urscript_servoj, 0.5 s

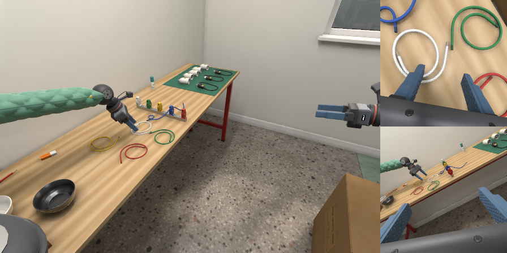R joints 51 36 -38 94 -64 59 -38, 860 -89 1065, 10 97 -20, 96 -15 -24, 110. L joints 66 87 -79 99 -76 53 -36, 700 649 865, 36 -32 -87, -66 -75 0, 60. Torso joints 630. Camera 140 45 1406, 72 38 -58, 46 -89 0
servoj([0.8926, 0.6260, -0.6575, 1.6389, -1.1220, 1.0349, -0.6615]) # right
rq_move(0) # right
servoj([1.1545, 1.5201, -1.3713, 1.7323, -1.3325, 0.9233, -0.6323]) # left
rq_move(115) # left
set_torso([0.630])

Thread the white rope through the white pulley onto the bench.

servoj([1.1396, 1.4853, -1.3743, 1.7070, -1.3120, 0.9271, -0.7065]) # left
rq_move(199) # left
